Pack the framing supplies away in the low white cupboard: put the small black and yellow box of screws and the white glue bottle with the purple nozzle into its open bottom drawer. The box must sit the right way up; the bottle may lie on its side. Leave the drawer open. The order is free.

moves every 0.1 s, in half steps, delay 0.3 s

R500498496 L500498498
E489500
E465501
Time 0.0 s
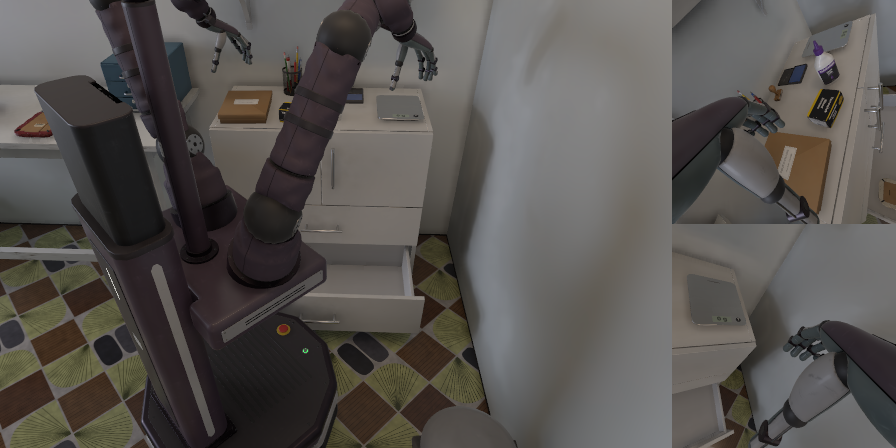C538 R549613570500600500573500568114t515476637i521609641m504609641r487610636l472611618e501554462 L411620624500600500427500432114t515524637i521391641m504391641r487390636l472389618e375547521

E435501
E414502
E415502
E438501
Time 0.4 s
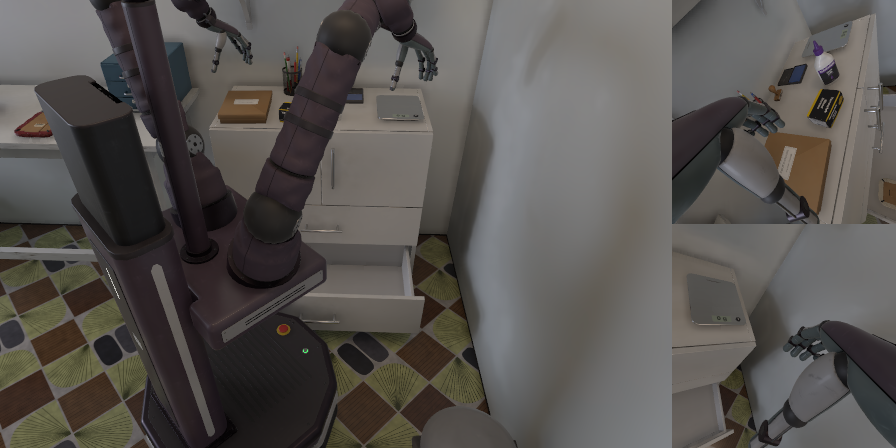C538 R549613570500600500573500568114t515476637i521609641m504609641r487610636l472611618e501554462 L411620625500600500427500432114t515524637i521391641m504391641r487390636l472389618e375547521

hold
hold
hold
hold
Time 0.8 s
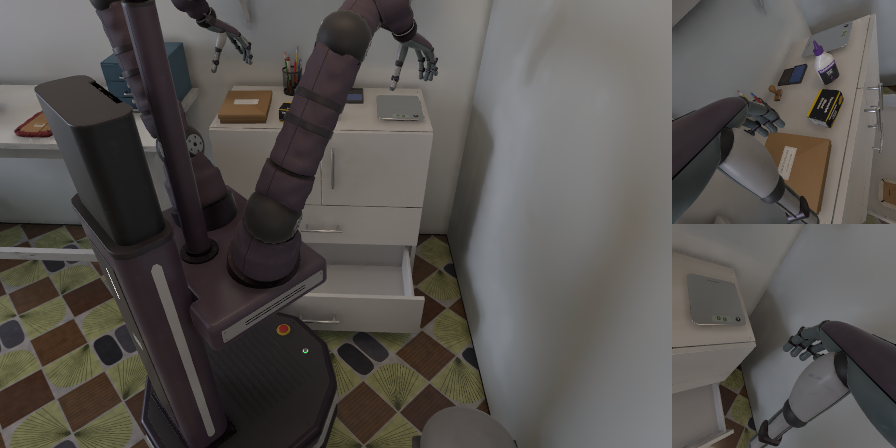C538 R549613570500600500574500568114t515476637i521609641m504609641r487610636l472611618e501554462 L411620625500600500427500432114t515524637i521391641m504391641r487390636l472389618e375547521

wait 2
R501498496 L515502506497498497500t500498501i500502500m500502500r500502500l500502501
R504498494 L531508517493496492500t500496502i500505500m500505500r500505500l500504502
R510498492500502500500 L551516534487492485500i500505500m500505500r500505500l501506502
R513498489500504500500 L567522543481490481500t500495501i500505500m500505500r500505500l500506501
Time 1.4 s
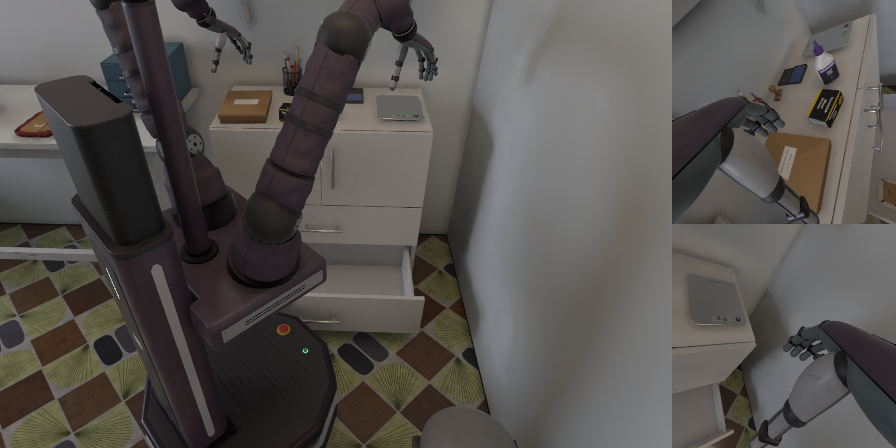C538 R549613570500600500573500568114t515476637i521609641m504609641r487610636l472611618e501554462 L411620625500600500427500432114t515524637i521391641m504391641r487390636l472389618e375547521

R517498486 L582528551477490476500t500494501i500505500m500505500r500505500
R518498484500504500500 L593532554474490473500t500495502i500502500m500501500r500504500l500501500
R518498484500504500500 L596536555471490469500t500486504i500506501m500503500
R518500484500504500500 L595538551470492468500t500499501i500502500m500501500
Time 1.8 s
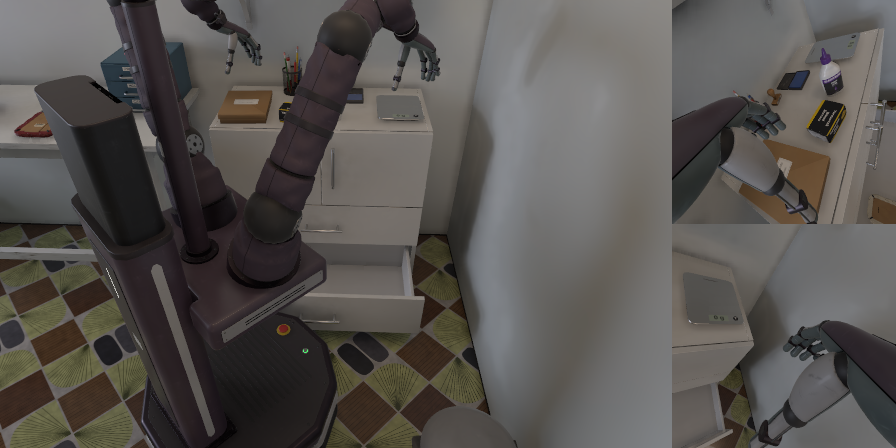C538 R550613569500600500574500567114t515476637i521609641m504609641r487610636l472611618e501554462 L421623631509599490430500429107t515519639i521397641m504397640r488396636l472397621e380548530

R518500484500504500500 L591538546472494465500t500491502i500508501m500505500
R520498483500504500500 L589538540472494465500t500507497i500498499m500501500
R518498484500504500500 L586538537472496465500t500499500i500502500m500502500
R518498484500504500500 L583538534472496465500t500507497i500496499m500499500
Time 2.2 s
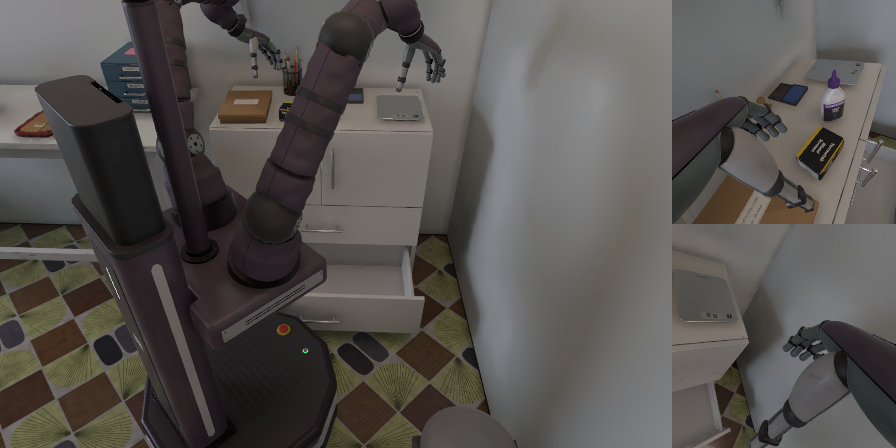C538 R554613566500600500576500565114t515476637i521609641m504609641r487610636l472611618e501554460 L441631641531591472434499425094t515510642i521403641m504401640r488399636l473397621e393557552

R518498486500504500500 L580538531472498465500m500499500
R518498486500504500500 L578540527472498465500
R518498484500504500500 L578540525472498465500i500499500
R518498484500504500500 L575540522472500465500t500501500
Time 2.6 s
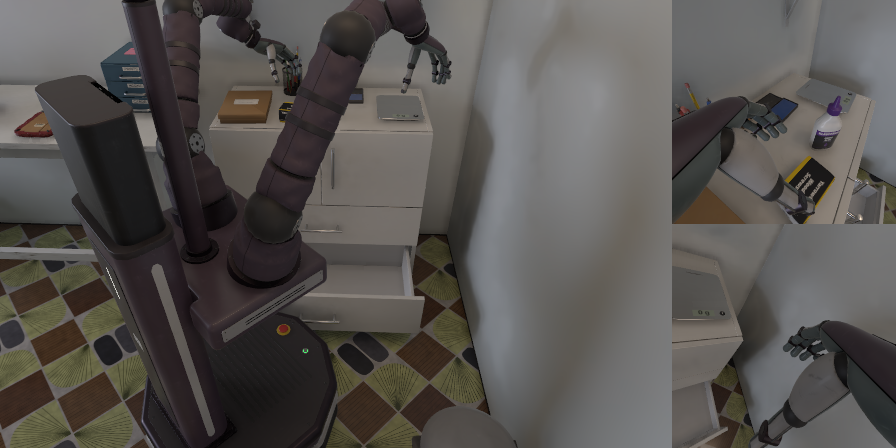C538 R558613564500600500578500563114t515476637i521609641m504609641r487610636l472611618e502554459 L458637647549576457435499424097t515514640i521402640m504401640r488399636l473397621e399569567

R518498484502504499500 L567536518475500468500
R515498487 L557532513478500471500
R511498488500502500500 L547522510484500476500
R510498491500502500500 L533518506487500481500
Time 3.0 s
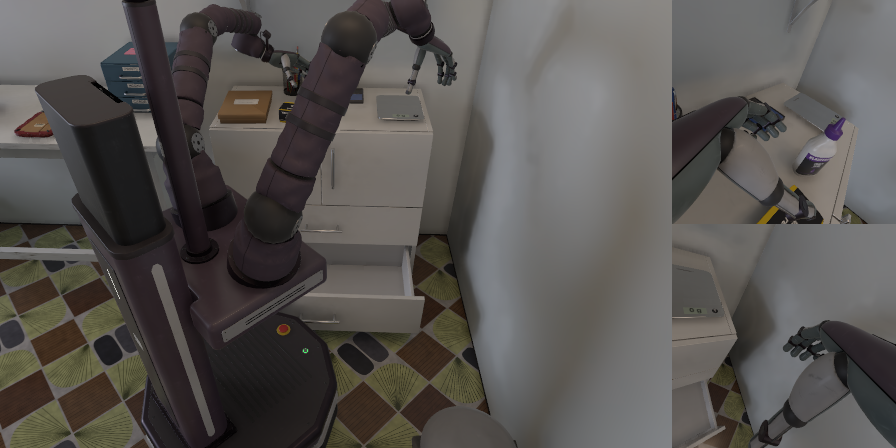C538 R561613562500600500579500561114t515476637i521609641m504609641r487610636l472611618e503554459 L471643651562558446435499424100t515516639i521401640m504401640r488399636l473397621e402581577

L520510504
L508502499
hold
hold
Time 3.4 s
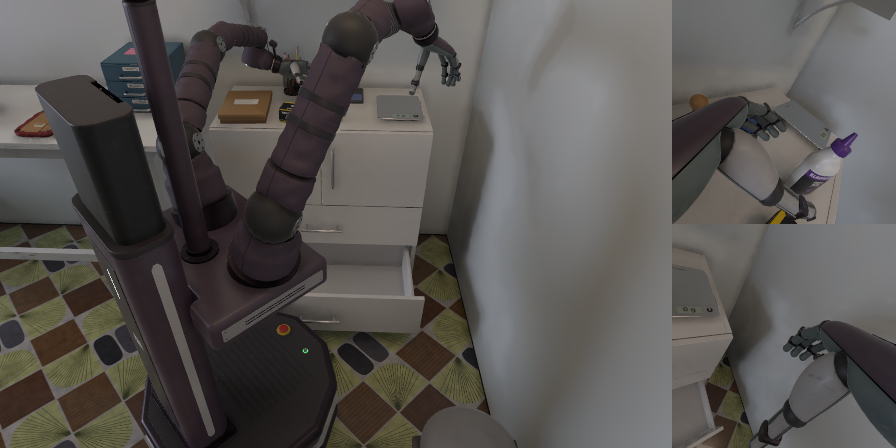C538 R563613560500600500580500560114t515476637i521609641m504609641r487610636l472611618e503554458 L479647653568543441434500425100t515516640i521401640m504401640r488399636l473397621e404594583

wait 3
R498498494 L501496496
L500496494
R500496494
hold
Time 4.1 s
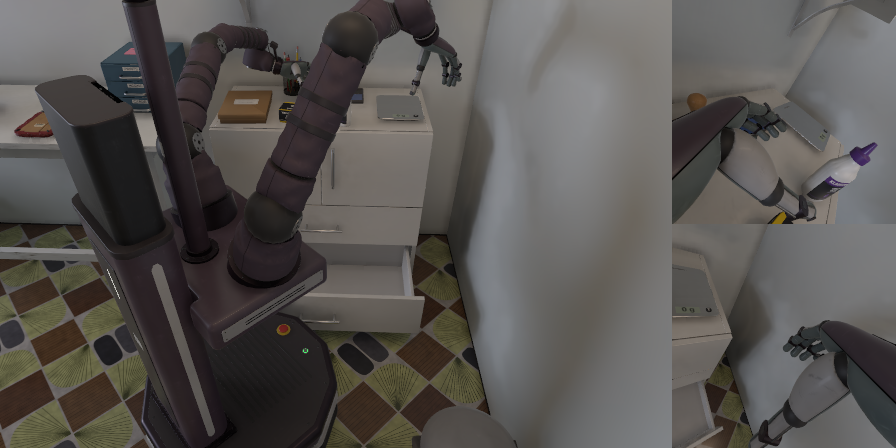C538 R563613560500600500580500560114t515476637i521609641m504609641r487610636l472611618e503554458 L480647653569542441435500424100t515516639i521401640m504401640r488399636l473397621e405596584

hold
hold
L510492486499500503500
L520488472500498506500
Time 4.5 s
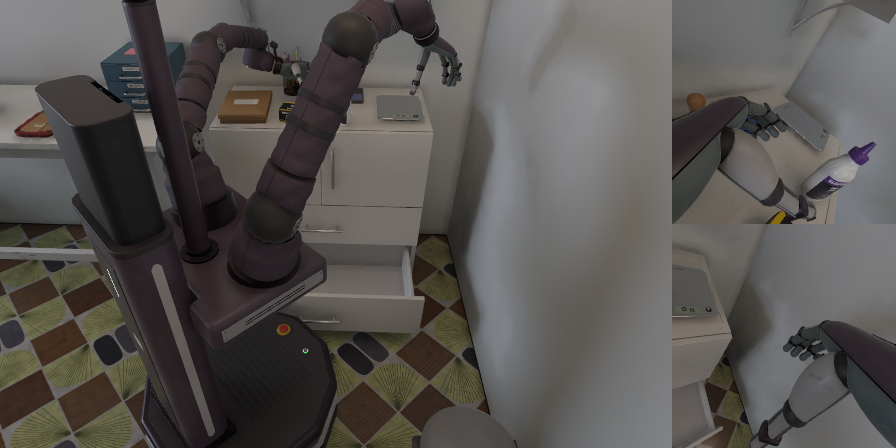C538 R563613560500600500580500560114t515476637i521609641m504609641r487610636l472611618e503554457 L480647652569542441435500424100t515516639i521401640m504401640r488399636l473397621e404595584

L532486456502498508500
L534488445
L531494446503500501500
L525498454503502497500
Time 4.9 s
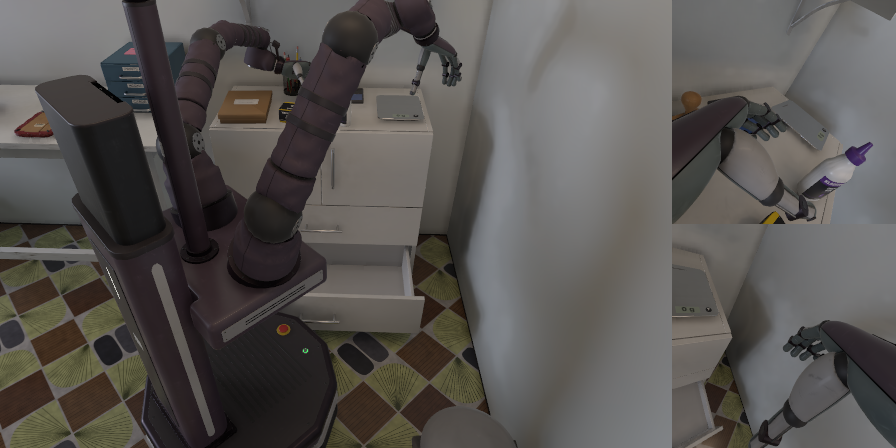C538 R563613560500600500580500560114t515476637i521609641m504609641r487610636l472611618e503554457 L482646650568543441435499424100t515516640i521401640m504401640r488399636l473397621e405593583

L514500472
hold
L501498496500500500500
hold
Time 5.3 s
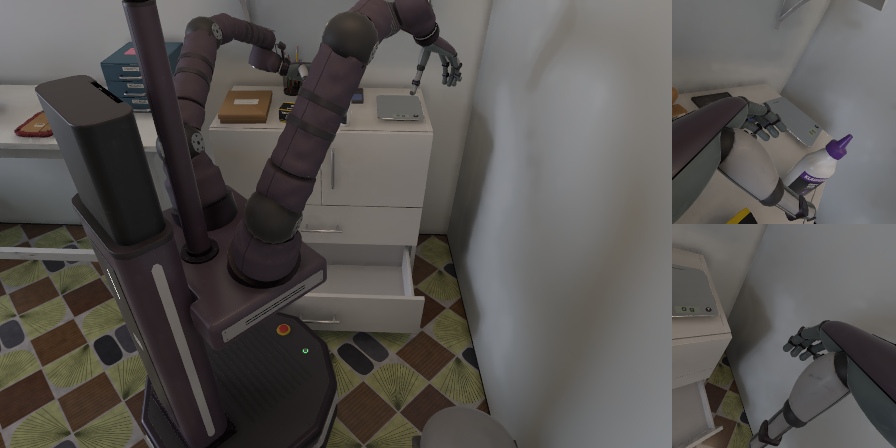C538 R563613560500600500580500560114t515476637i521609641m504609641r487610636l472611618e503554457 L487645641568544442435500424100t515516640i521401640m504401640r488399636l473397621e404584578

hold
L512508486t500494500i500506500m500505500r500505500l500505500
L527520474
L546536460t500495500i500505500m500505500r500505500l500505500
L556544452t500495500i500505500m500505500r500505500l500504500
L554542453500502500500t500495500i500505500m500505500r500505500l500505500
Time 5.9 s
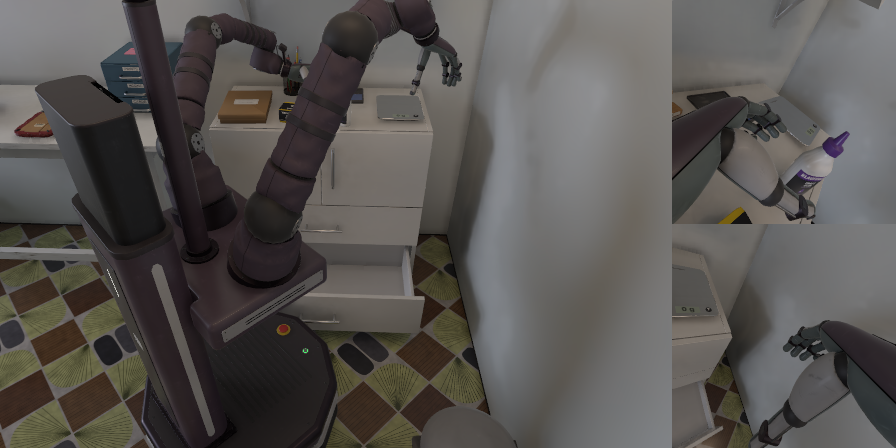C538 R563613560500600500580500560114t515476637i521609641m504609641r487610636l472611618e503554457 L489647639568544442435500424094t515512640i521404640m504404640r488402636l473400621e404584578

L544532460t500495500i500505500m500505500r500505500l500504500
L527522474t500495500i500505500m500505500r500505500l500504500
L517512482t500495500i500505500m500505500r500505500l500504500
L509506489t500495500i500505500m500505500r500505500l500504500
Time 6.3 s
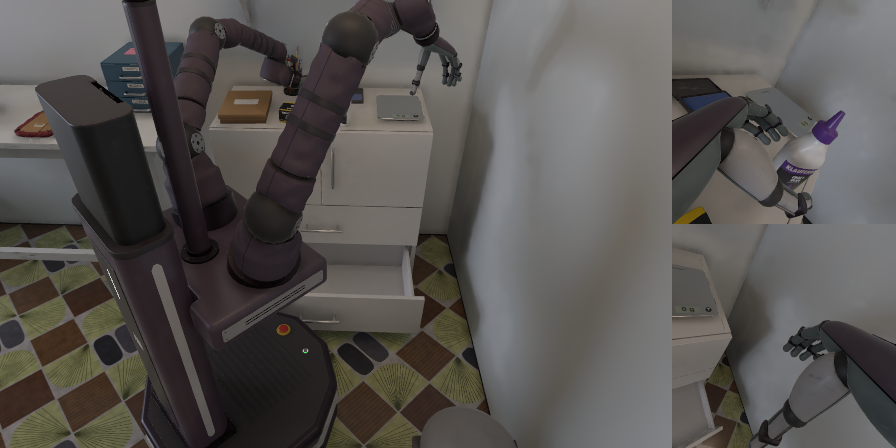C538 R563613560500600500580500560114t515476637i521609641m504609641r487610636l472611618e503554457 L499655631568544441434500425079t515505640i521411640m504411640r488409636l473407621e408585578

Lt500496500i500505500m500505500r500505500l500504500
Lt500496500i500505500m500505500r500505500l500504500
Li500505500m500505500r500505500l500504500
Lt500497500i500505500m500505500r500505500l500504500
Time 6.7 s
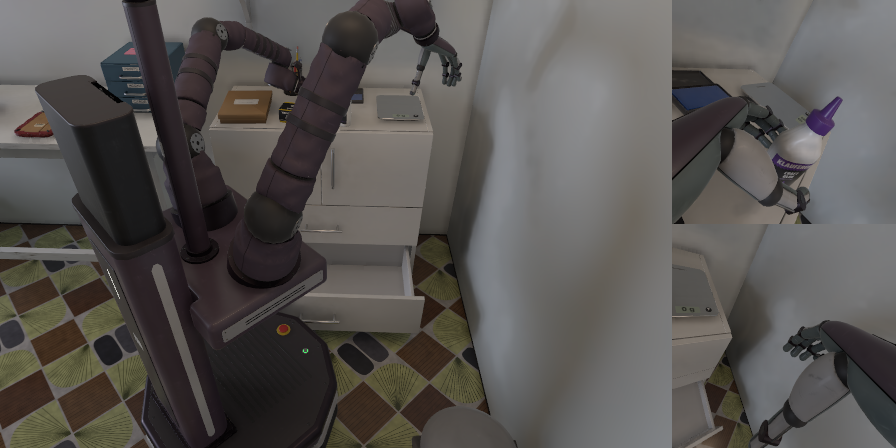C538 R563613560500600500580500560114t515476637i521609641m504609641r487610636l472611618e503554457 L501657629568544441434500425067t515499640i521418640m504417641r488416636l473412621e408585578

Li500505500m500505500r500505500l500505500
Lt500502500i500505500m500505500r500505500l500505500
Li500505500m500505500r500505500l500505500
Li500505500m500505500r500505500l500505500
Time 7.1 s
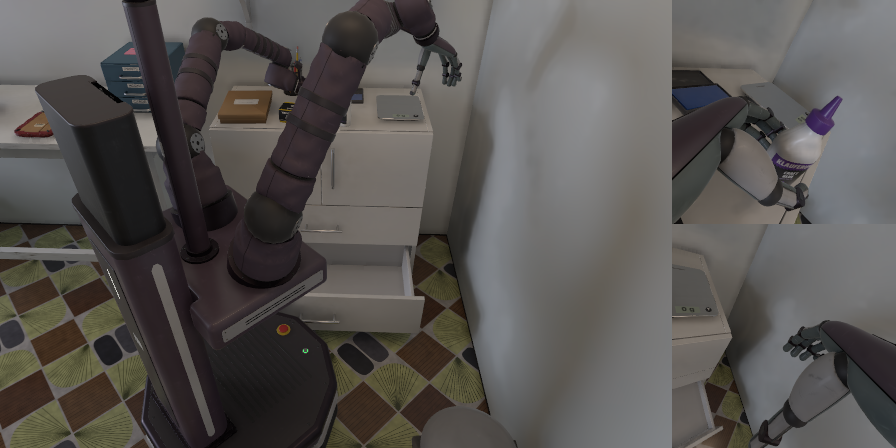C538 R563613560500600500580500560114t515476637i521609641m504609641r487610636l472611618e503554457 L501657629568544441434500425057t515495640i521424640m504423641r488422636l473418621e408585578

Li500505500m500505500r500505500l500505500
Li500505500m500505500r500505500l500505500
Li500505500m500505500r500505500l500505500
Li500505500m500505500r500505500l500505500
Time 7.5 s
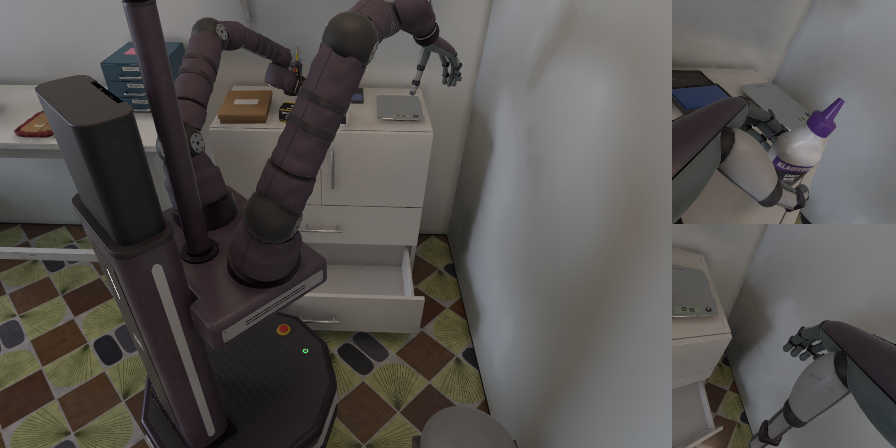C538 R563613560500600500580500560114t515476637i521609641m504609641r487610636l472611618e503554457 L501657629568544441434500425054t515498640i521429641m504429641r488428636l473424621e408585578

Li500505500m500505500r500505500l500505500
Li500505500m500505500r500505500l500505500
Li500505500m500506500r500505500l500505500
Li500505500m500506500r500505500l500505500
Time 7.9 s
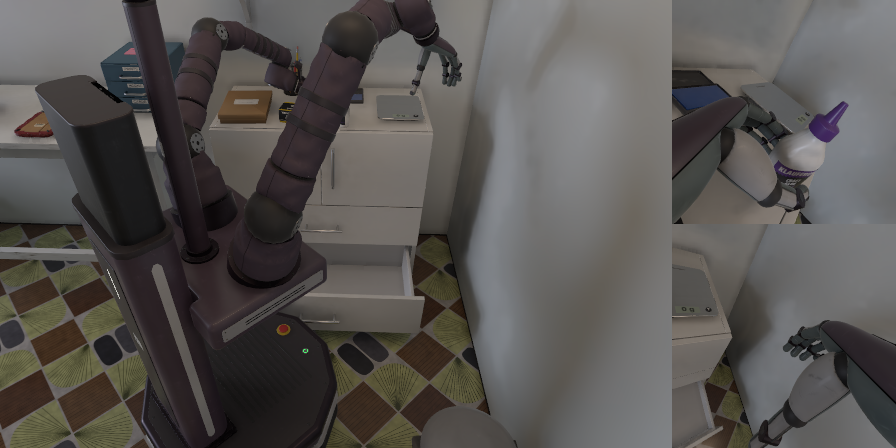C538 R563613560500600500580500560114t515476637i521609641m504609641r487610636l472611618e503554457 L501657629568544441434500425048t515498640i521435641m504435641r488434636l473430621e408585578

Li500505500m500506500r500505500l500505500
Li500505500m500506500r500505500l500505500
L501496496i500505500m500500499r500505500l500505500
L500488494i500506500r500505500l500505500
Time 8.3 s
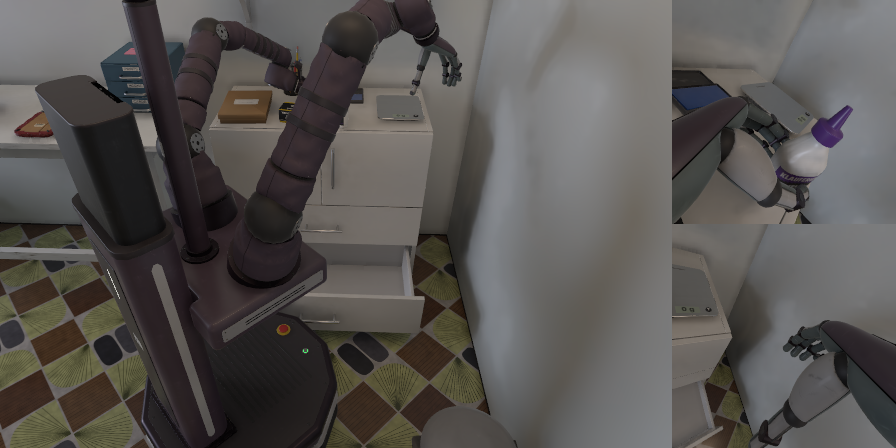C538 R563613560500600500580500560114t515476637i521609641m504609641r487610636l472611618e503554457 L501657629568544441434500425042t515498640i521442641m504441641r488441636l473436621e408585578

L500474487t500496500i500502499m500503499r500506500l500508500
L500456481t501487500i500504497m500506499r500502499
R499498496 L500444475t502479499i499508495m500507498r500502499
L498440475t501479498i499511495r500503498
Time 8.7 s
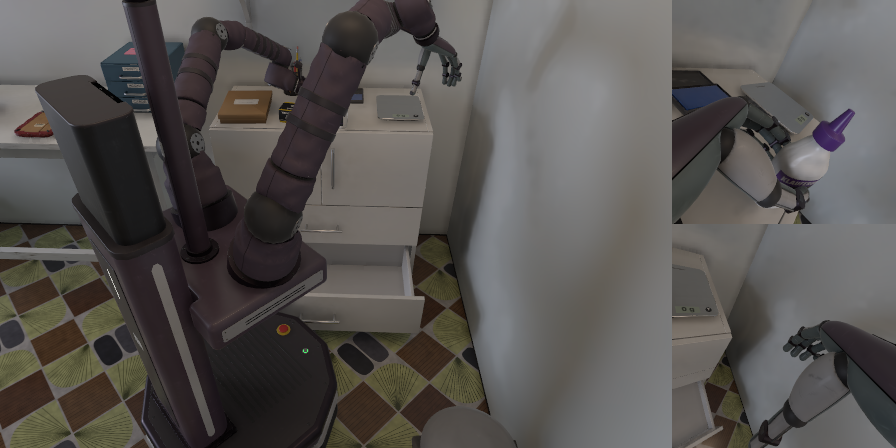C538 R563613560500600500580500560114t515476637i521609641m504609641r487610636l472611618e503554457 L501656629568544441434500425040t515500640i521446642m504443640r488446636l473443621e408584578

L499444477i499513495m500507497
L499462485t500482498
L499480492
hold
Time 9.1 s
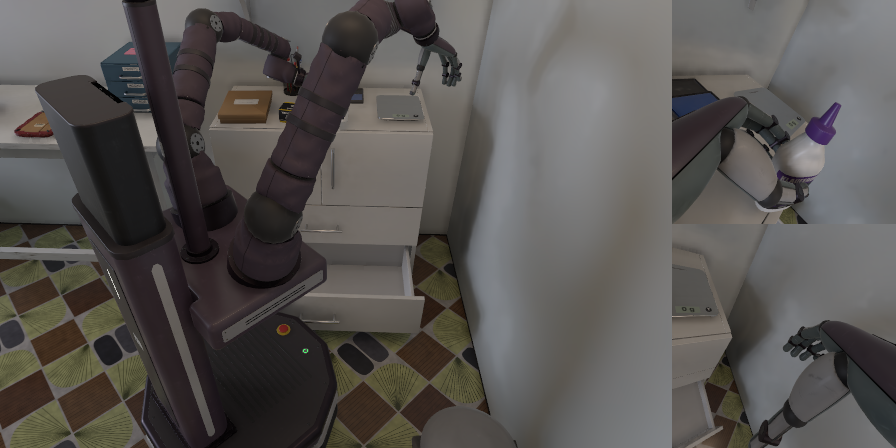C538 R563613560500600500580500560114t515476637i521609641m504609641r487610636l472611618e503554457 L501647625568544441434500425036t516495641i521444641m504445641r487447636l473448621e406578574

hold
hold
L508500480505502503500
L517504463508504506500
L528508438515508508500
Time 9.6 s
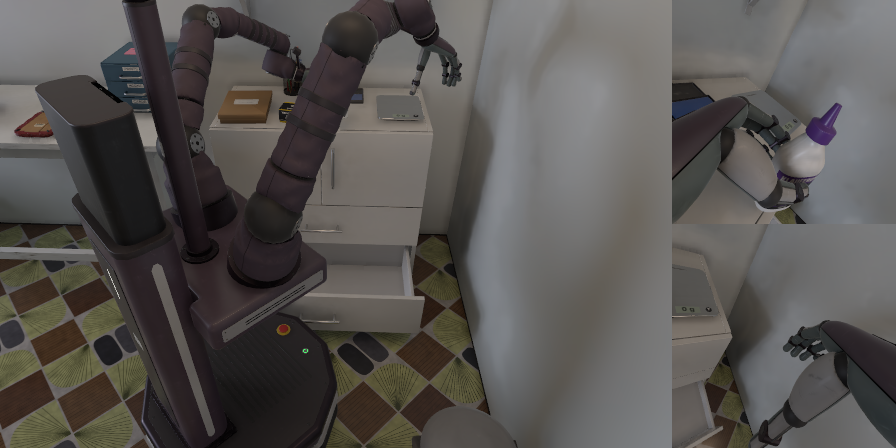C538 R563613560500600500580500560114t515476637i521609641m504609641r487610636l472611618e503554457 L501644624568544441434500425036t516495641i521444641m504445641r487447636l473448621e406575572

L536512423521510512500
L544520403526514515500
L549530393529516518500t499482498r501504499
L551542391532518519500
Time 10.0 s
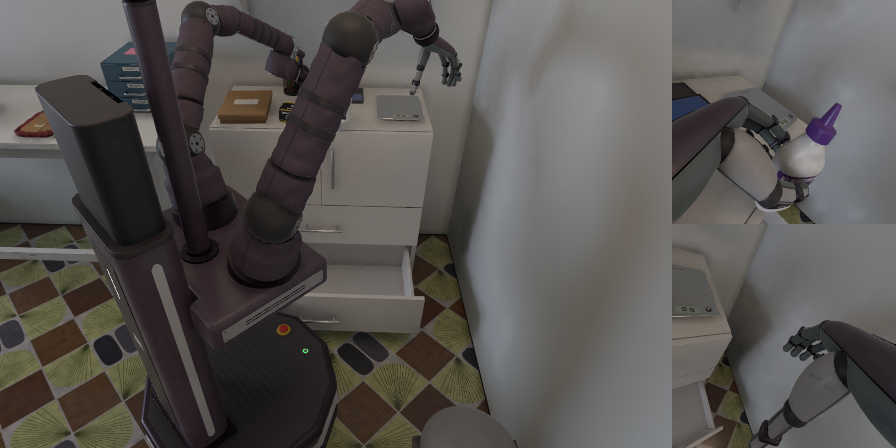C538 R563613560500600500580500560114t515476637i521609641m504609641r487610636l472611618e503554457 L504646617564550442432502427036t516495641i521444641m504445641r487447636l473448621e406573570

L549550393534518520500
L545560401536518520500
L542568409536518520500
L536580419536518520500
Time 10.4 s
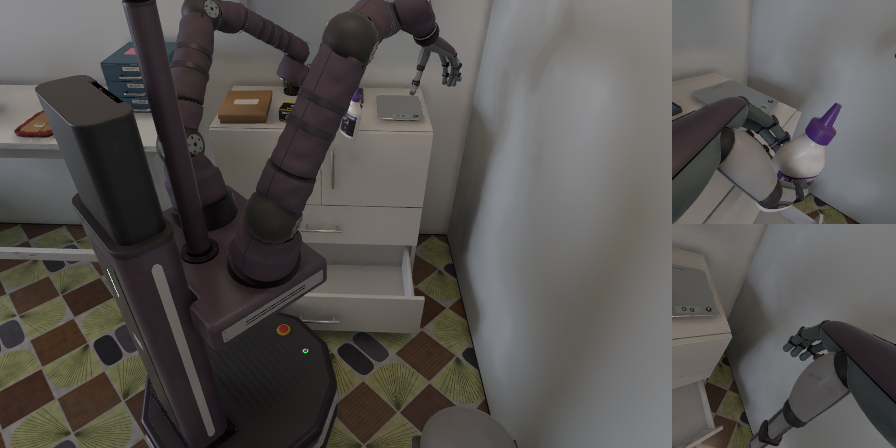C538 R563613560500600500580500560114t515476637i521609641m504609641r487610636l472611618e503554457 L513653599552567447425507435036t516495641i521444641m504445641r487447637l473449621e409567564

L533590428535518518500
L526602439535516518500
L520610451535516518500
L513616464535516516500
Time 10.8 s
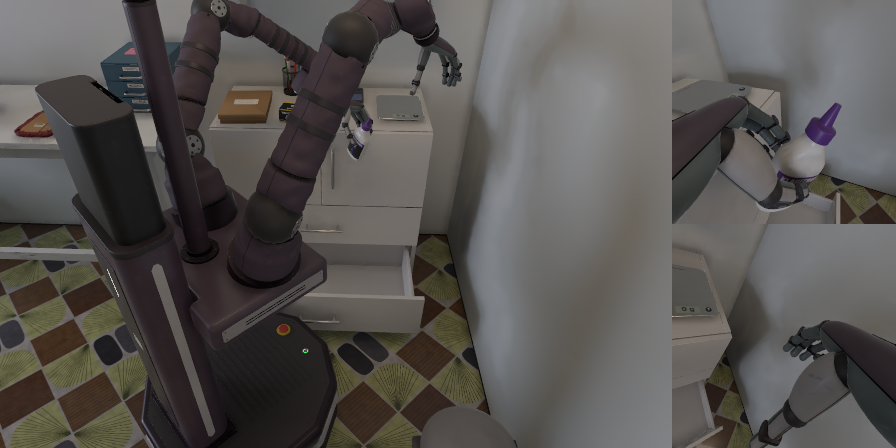C538 R563613560500600500580500560114t515476637i521609641m504609641r487610636l472611618e503554457 L520668584538583459417511446036t516495641i521444641m504445641r487447637l473449621e416566562

L508620474534516514500
L502622487532514513500
L496622495530514513500t498482497i498512495r501504498e524596555
L495622504529512512500e521602552
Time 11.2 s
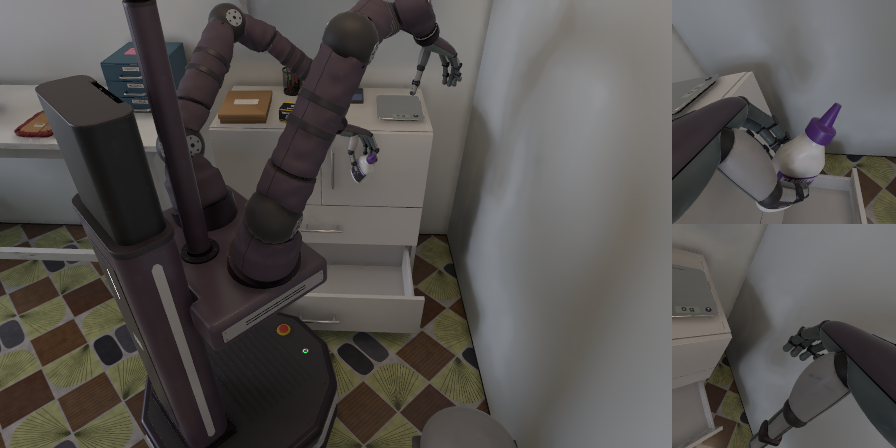C538 R563613560500600500580500560114t515476637i521609641m504609641r487610636l472611618e503554457 L523689576525594475410512458036t516495641i521444641m504445641r487447637l473449621e425573566

L492622507529512512500
L492622509528512510500
L491622511527512510500
L491622511527510510500
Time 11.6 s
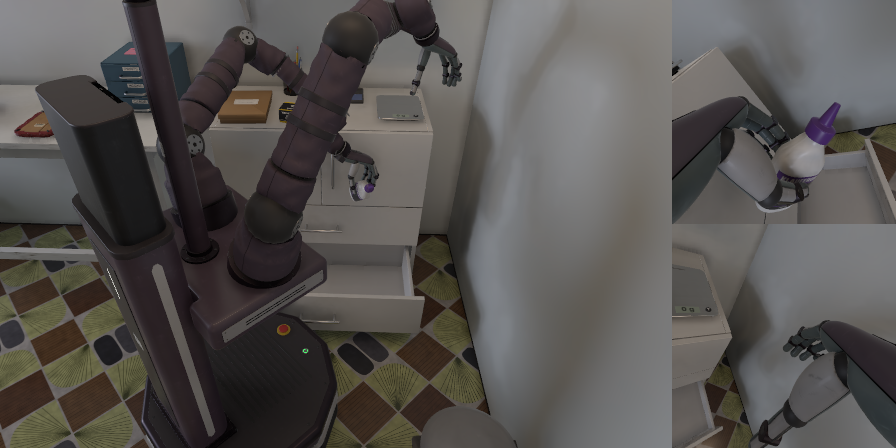C538 R563613560500600500580500560114t515476637i521609641m504609641r487610636l472611618e503554457 L522713577515598491406512468036t516495641i520444641m504445641r487447636l473449621e430590576

L491622511527510510500e532606513
L491624511528512510500
L489624512527512510500
L491624511527512510500t497482497
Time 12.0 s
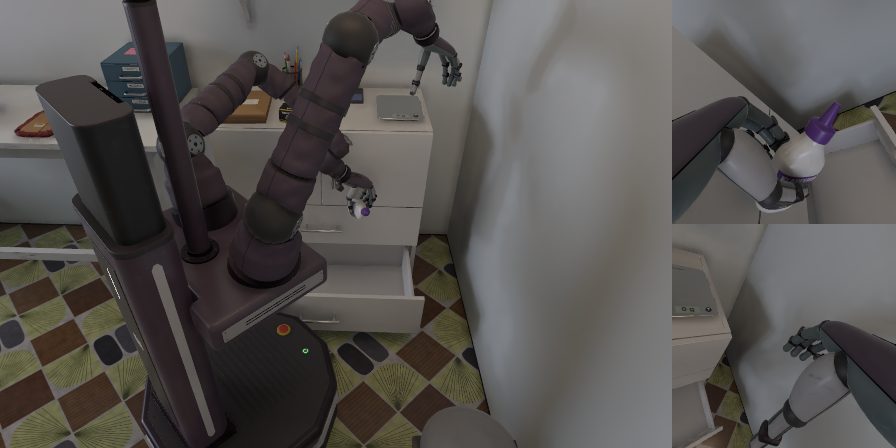C538 R563613560500600500580500560114t515476637i521609641m504609641r487610636l472611618e503554457 L520735580508599507403510477036t516495641i520444641m504445641r487447636l473449621e435608580

L490622509527512510500
L490624509527512510500e534610474
L489622512526512508500
L491612511523510507500
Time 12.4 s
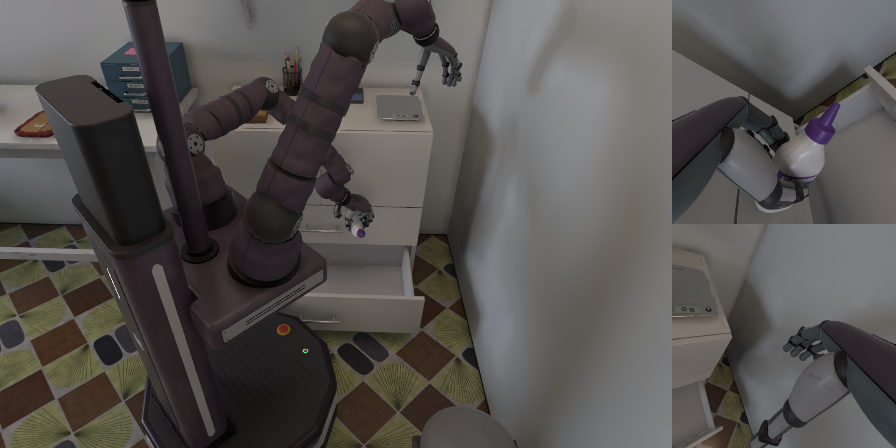C538 R563613560500600500580500560114t515476637i521609641m504609641r487610636l472611618e503554457 L519759583503597523401506485036t516495641i520444641m504445641r487447636l473449621e442627580

L492596509521508508500
L494576506518506505500t496482497i500512496
L496556506514506504500
L495532504
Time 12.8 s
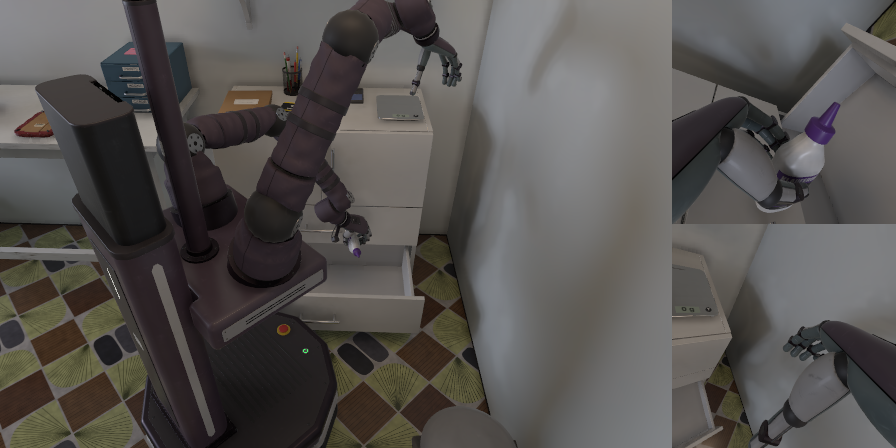C538 R563613560500600500580500560114t515476637i521609641m504609641r487610636l472611618e503553457 L516783586499592538400501494036t516495641i520444641m504445641r487447636l473449621e449650573

hold
hold
hold
hold
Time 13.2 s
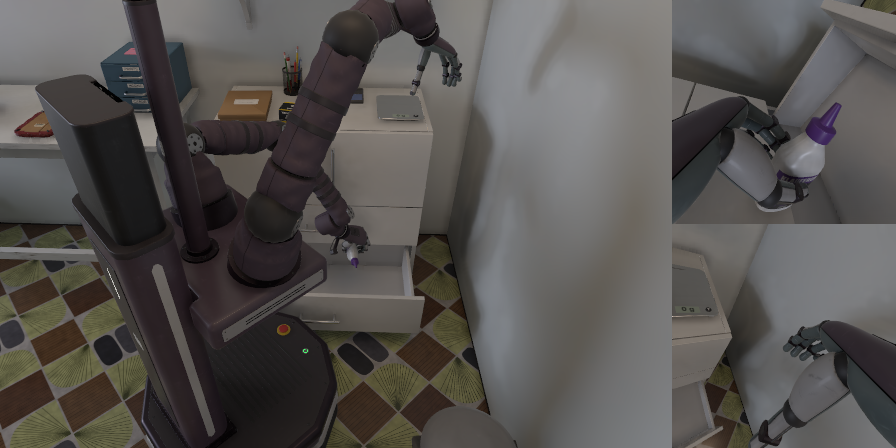C538 R563613560500600500580500560114t515476637i521609641m504609641r487610636l472611618e503553457 L516790587498590544400500496036t516495641i521444641m504445641r487447637l473449621e451657569

L500498500
L501498502
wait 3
Le497504503
R499506498e503516503 L497504499e497510503
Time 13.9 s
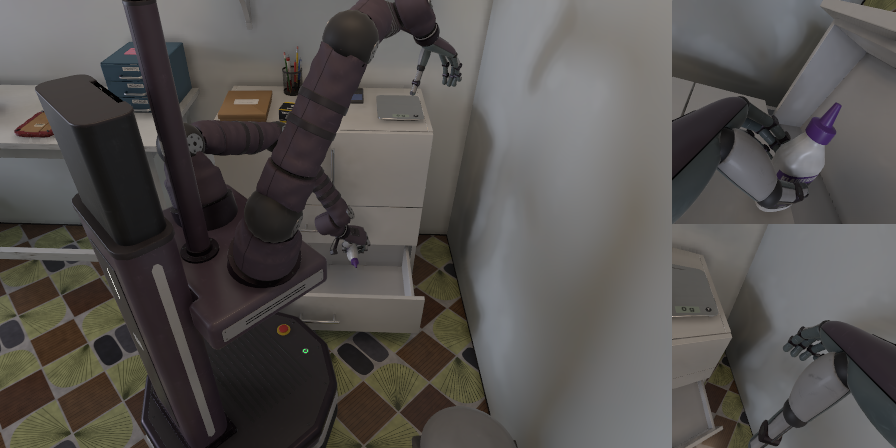C538 R563613560500600500580500560114t515476637i521609641m504609641r487610636l472611618e503553457 L516791587498590544400500496036t516495641i521444641m504445641r487447637l473449621e451657569

R497520499e503528503 L498518501e499522503
R499536498e504542505 L499534498e500538500
R499550498e502550506 L500548500e501552497
R499562498e502554506 L499560498e502564493
R497558499e501554504 L500556500e503560495
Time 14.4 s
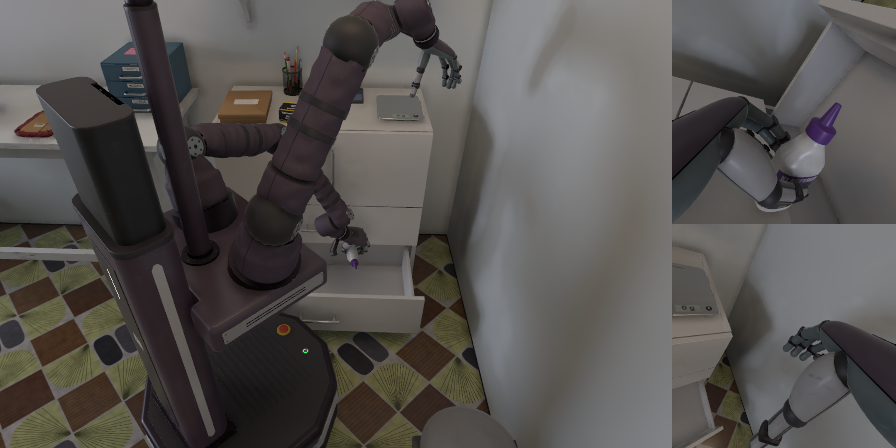C538 R563615560500600500580500560114t515476637i521609641m504609641r487610636l472611618e503555457 L516793587498590544400500496036t516495641i521444641m504445641r487447637l473449621e450659570

R497554499e503554503 L499552498e503556495
R497546499500500500500e503552503 L500546500e502550499
R499548498e501552504 L499546498t495483497e501552497
R499548498e501550504 L500546500e501550497
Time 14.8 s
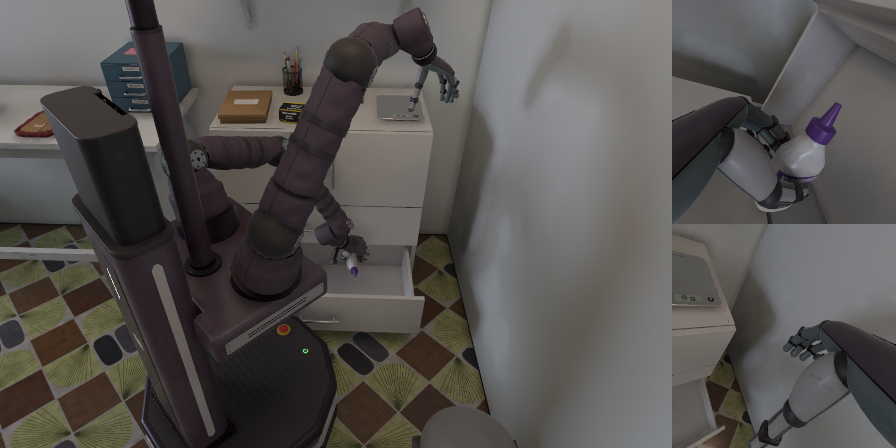C538 R563627560500600500580500560114t515476637i521609641m504609641r487610636l472611618e503567457 L516805587498590544400500496036t516495641i521444641m504445641r487447637l473449621e450672569

R499546498e501550504 L500544500e502548499
R497544499e501550502 L500544500e502548499
R497540499e501550502 L499540498e501544502
R497532499e501550502 L499530498e500536506
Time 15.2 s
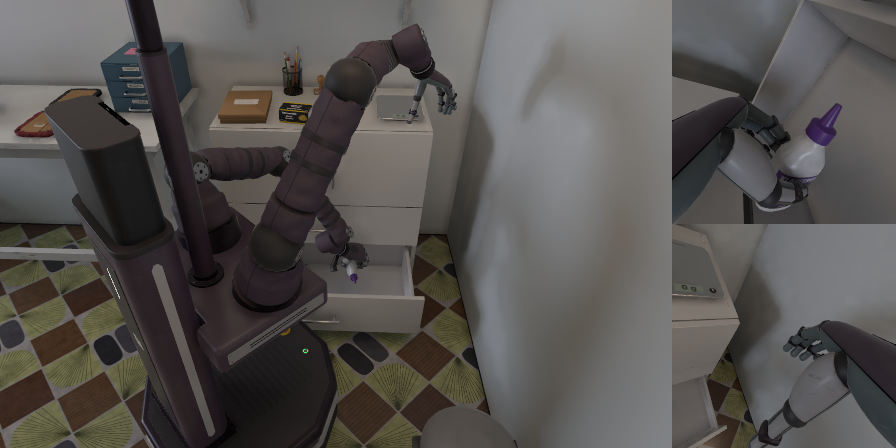C538 R563636560500600500580500560114t515476637i521609641m504609641r487610636l472611618e503576458 L516814587498590544400500496036t515495641i521444641m504445641r487447637l473449621e450681569

R499518498 L500514500
hold
L500498500
hold
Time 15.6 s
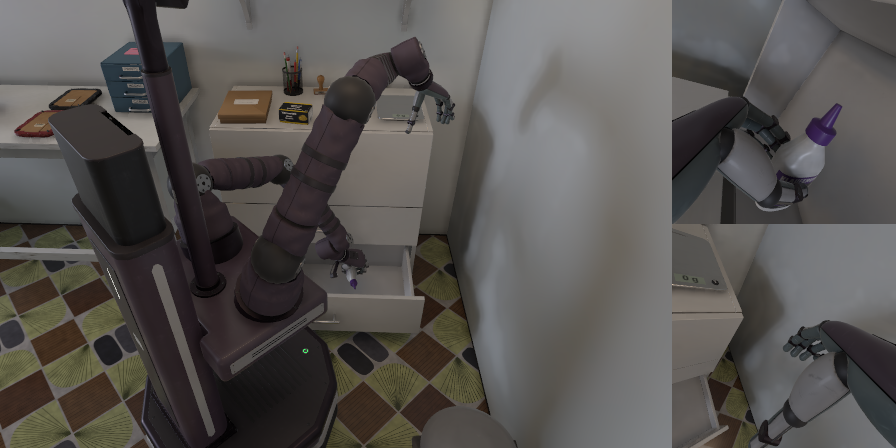C538 R563642560500600500580500560114t515476637i521609641m504609641r487610636l472611618e503582458 L516820587498590544400500496036t515495641i521444641m504445641r487447637l473449621e450687569

hold
hold
L496512501500504500500
L492528502500506500500
